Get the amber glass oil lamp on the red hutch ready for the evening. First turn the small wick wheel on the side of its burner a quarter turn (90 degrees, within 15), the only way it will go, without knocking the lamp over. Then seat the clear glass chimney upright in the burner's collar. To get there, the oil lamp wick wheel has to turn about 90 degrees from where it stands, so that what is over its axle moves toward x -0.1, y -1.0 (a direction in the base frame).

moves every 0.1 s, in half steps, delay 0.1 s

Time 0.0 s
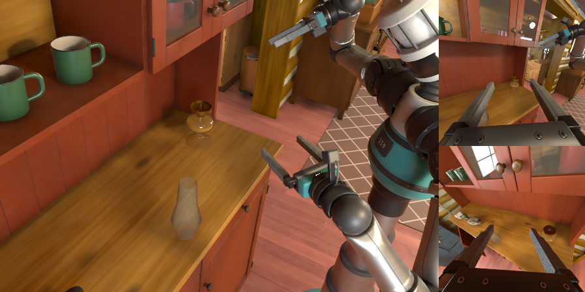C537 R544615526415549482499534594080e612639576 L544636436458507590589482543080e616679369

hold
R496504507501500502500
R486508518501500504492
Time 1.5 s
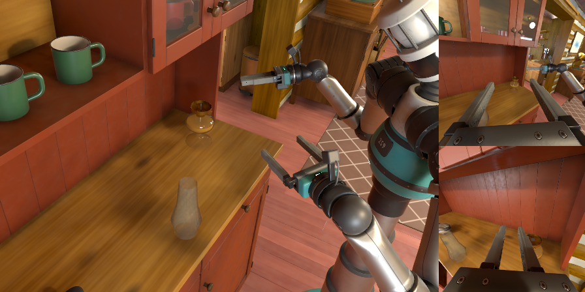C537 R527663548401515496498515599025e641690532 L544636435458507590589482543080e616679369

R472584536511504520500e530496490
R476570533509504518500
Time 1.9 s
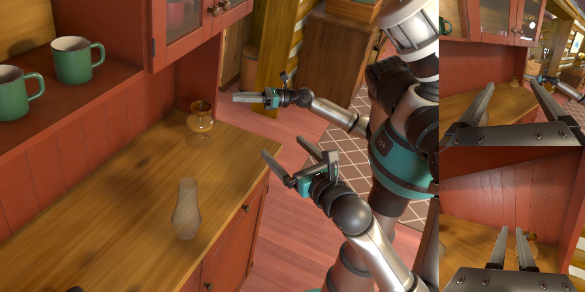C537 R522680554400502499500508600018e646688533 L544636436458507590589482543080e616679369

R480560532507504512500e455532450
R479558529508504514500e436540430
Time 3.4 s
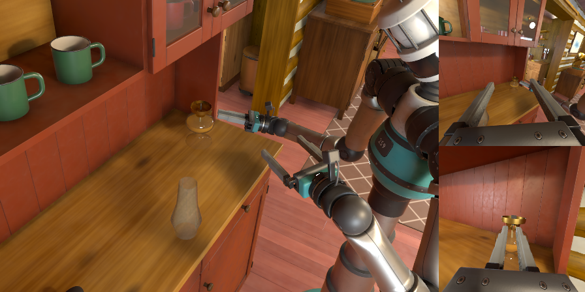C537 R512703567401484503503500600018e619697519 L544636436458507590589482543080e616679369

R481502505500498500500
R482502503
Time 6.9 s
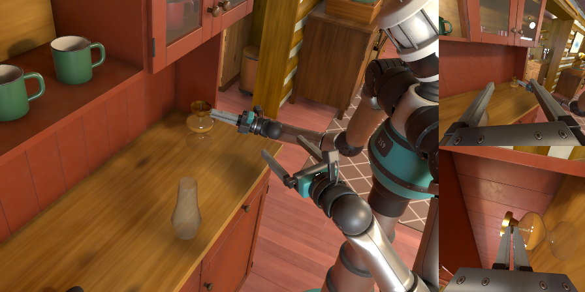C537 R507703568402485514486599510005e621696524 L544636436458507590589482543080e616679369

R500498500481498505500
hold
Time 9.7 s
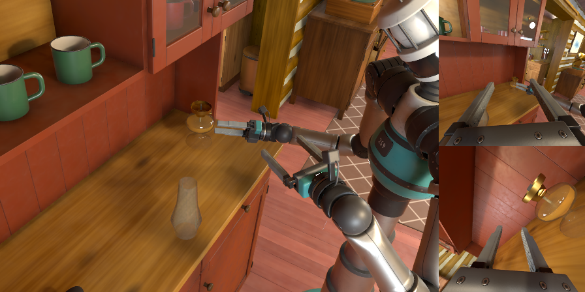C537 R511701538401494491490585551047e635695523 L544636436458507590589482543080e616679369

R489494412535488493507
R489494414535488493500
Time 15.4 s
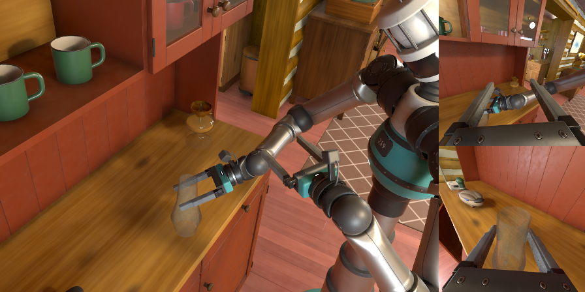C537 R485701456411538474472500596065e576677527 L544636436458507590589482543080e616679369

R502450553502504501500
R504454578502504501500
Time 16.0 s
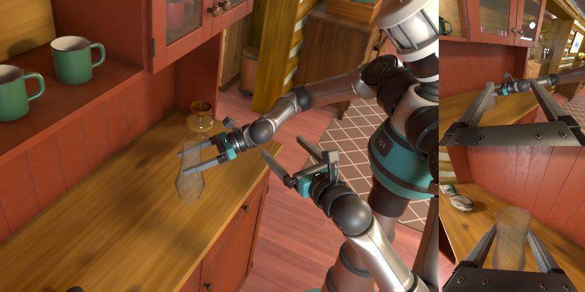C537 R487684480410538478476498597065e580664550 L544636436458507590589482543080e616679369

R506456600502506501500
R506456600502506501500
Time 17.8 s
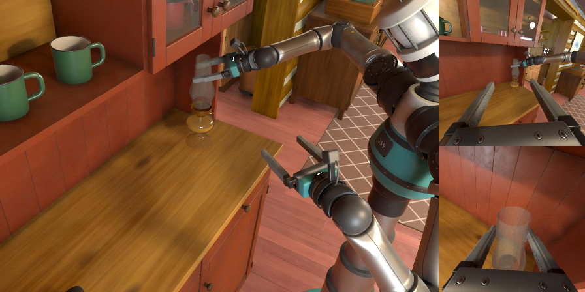C537 R491661562408537513506479598065e608626576 L544636436458507590589482543080e616679369

hold
hold
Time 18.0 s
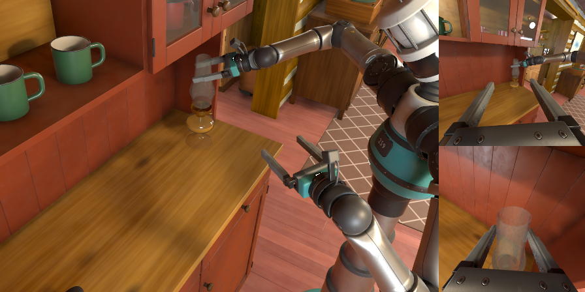C537 R491661562408537513506479598065e608626576 L544636436458507590589482543080e616679369

R500498500
R500500500
R501504502501500502500
R501512502499500502500
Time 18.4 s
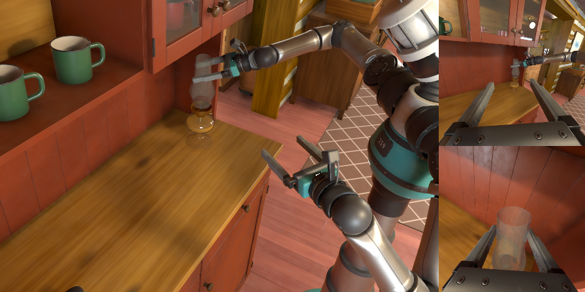C537 R491661562408537513506479598065e608626576 L544636436458507590589482543080e616679369

R501514502499500502500
R501514502
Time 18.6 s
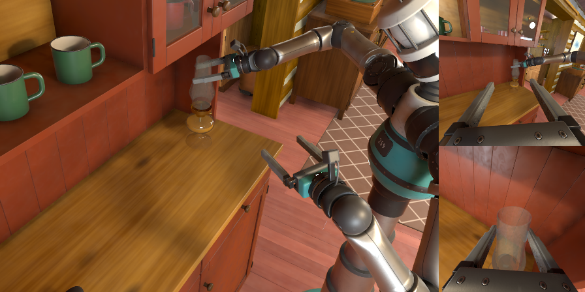C537 R491663563407536513506480598065e608626576 L544636436458507590589482543080e616679369

R499512498
R498512494500502500500
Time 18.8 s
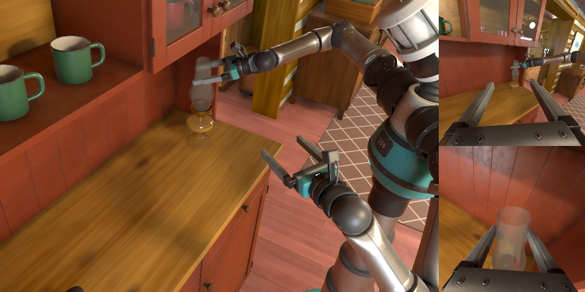C537 R491664562407535513506480598065e608627576 L544636436458507590589482543080e616679369

R496508499500514500500
R492506502500526500500
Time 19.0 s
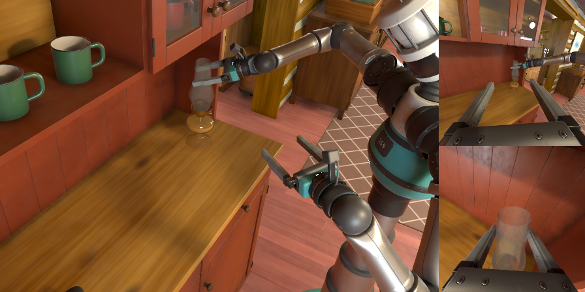C537 R490665562408535517510479597065e607628576 L544636436458507590589482543080e616679369

R491506506500530500500
R492506508498532501500
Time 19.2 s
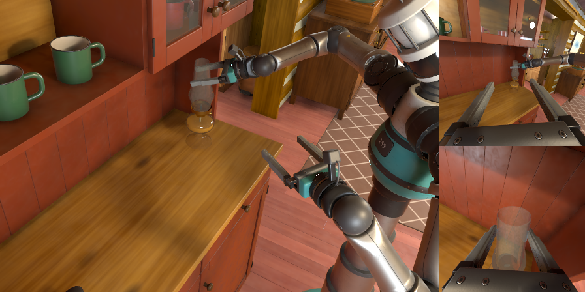C537 R490665563410535528521479595065e603632575 L544636435458507590589482543080e616679369

R492506510498534499500
R492508508499534498500
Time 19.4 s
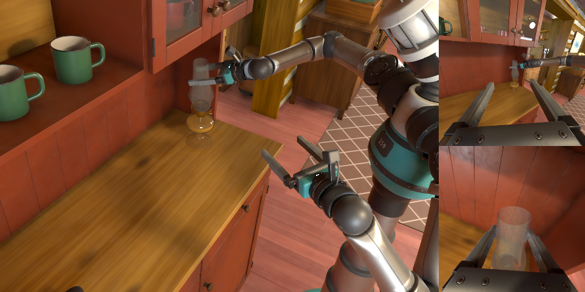C537 R489665564414535538533479592065e599637573 L544636436458507590589482543080e616679369

R493506506498532501500
R495504505496528501500
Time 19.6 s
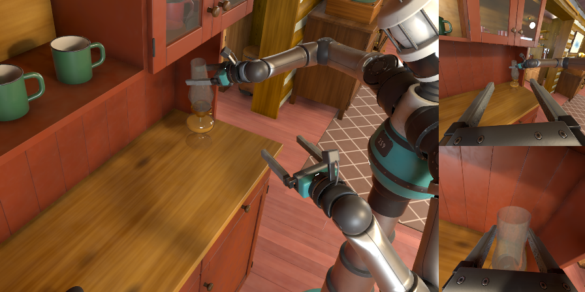C537 R489665565420535548543478587065e595641570 L544636436458507590589482543080e616679369

R499504496494506502500
R501504487494480502500
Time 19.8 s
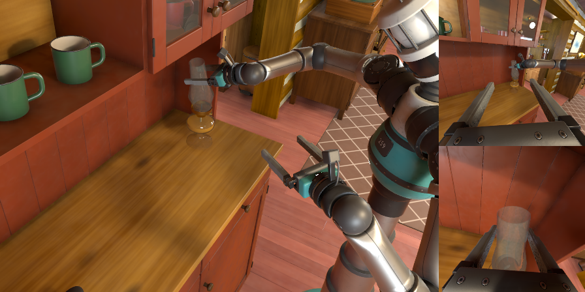C537 R488665565423535553548478585065e593643569 L544636436458507590589482543080e616679369

R505504486494466502500
R507504486494462502500
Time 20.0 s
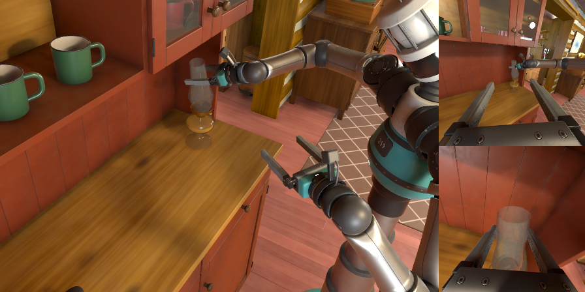C537 R488665564416535541536480591065e598638572 L544636436458507590589482543080e616679369

R507506486496462499500
R508508485495464497500
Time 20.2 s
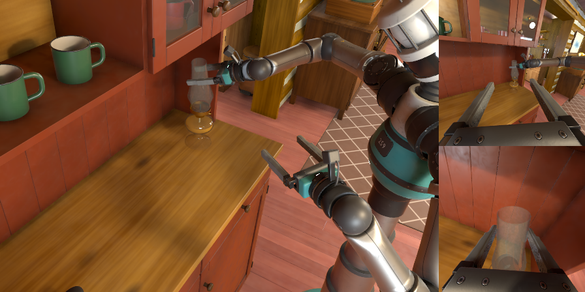C537 R489665563411534528523482595065e602633574 L544636435458507590589482543080e616679369

R510508489495464497500
R509508494498468499500
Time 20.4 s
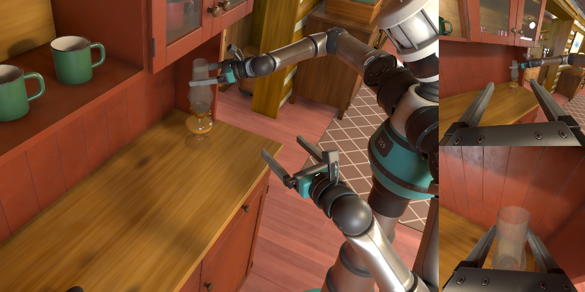C537 R489665561408535519514483598065e604631575 L544636435458507590589482543080e616679369

R506510500496490499500
R502510506493512498500
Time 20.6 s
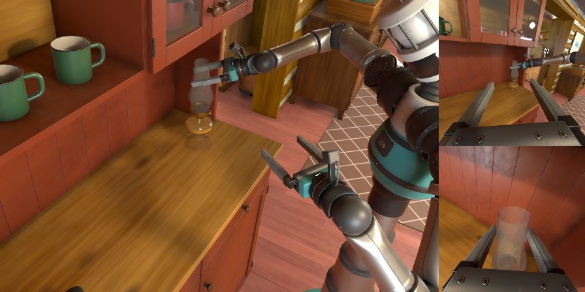C537 R490665561407535510505485599065e607627576 L544636436458507590589482543080e616679369

R498512507493524498500
R497512505491524498500
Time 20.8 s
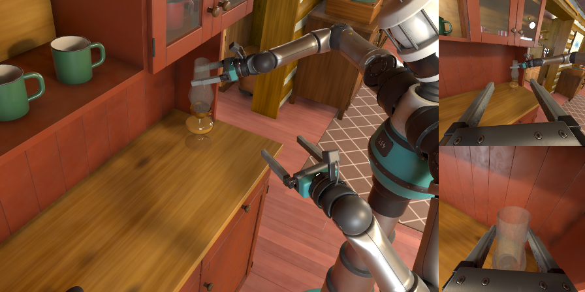C537 R490665563408535517513485598065e606629576 L544636436458507590589482543080e616679369

R499512502492516500500
hold
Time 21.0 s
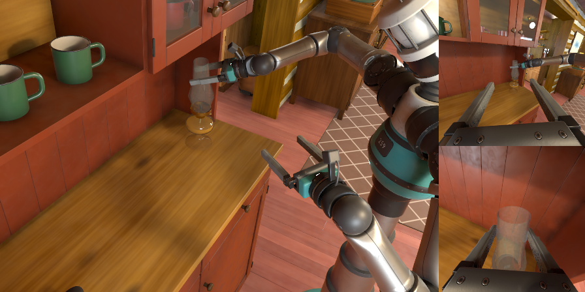C537 R489665563409535523519487597065e605631575 L544636436458507590589482543080e616679369

hold
R503506497499500502500
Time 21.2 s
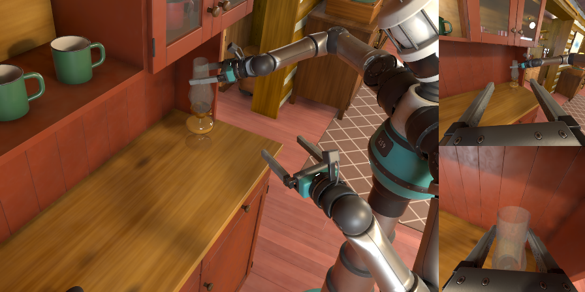C537 R489665563409535523520487597065e605631575 L544636436458507590589482543080e616679369

R503502497501500504500
R501502502503512503500
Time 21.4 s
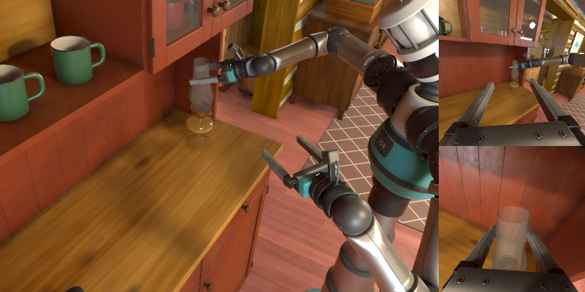C537 R490664563408533523520487597065e605630575 L544636436458507590589482543080e616679369

R498502507501526502500
R496502507500532500500
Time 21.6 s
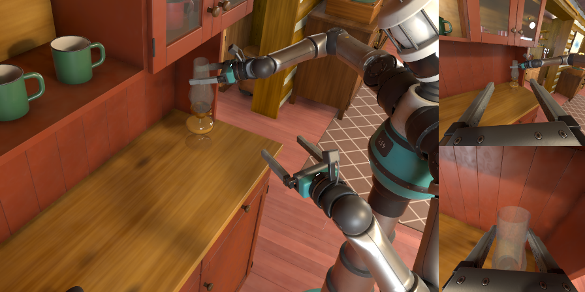C537 R489664564411532531528486595065e603634574 L544636436458507590589482543080e616679369

R496502507500534500500
R496502507498534501500
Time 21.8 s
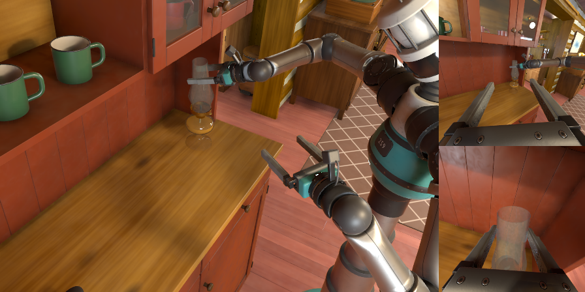C537 R489665565415532542540485591065e598638572 L544636436458507590589482543080e616679369

R498500507498534501500
R497500505498532501500
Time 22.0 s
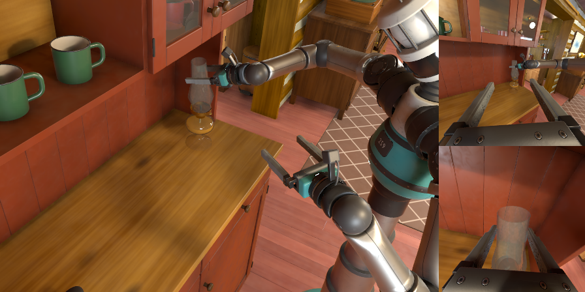C537 R489665566421532553551485585065e594643569 L544636436458507590589482543080e616679369

R497500505499532502500
R499498504497530503500
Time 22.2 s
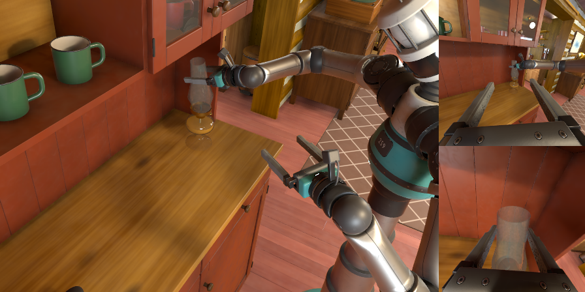C537 R489665566428532562560485578065e589647566 L544636436458507590589482543080e616679369

R499498504497522503500
R500500500497504503500
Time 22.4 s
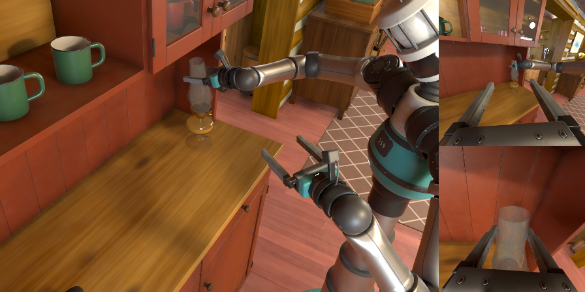C537 R489665567434532568567486573065e586649563 L544636436458507590589482543080e616679369

R501500496497486503500
R502502493495476503500
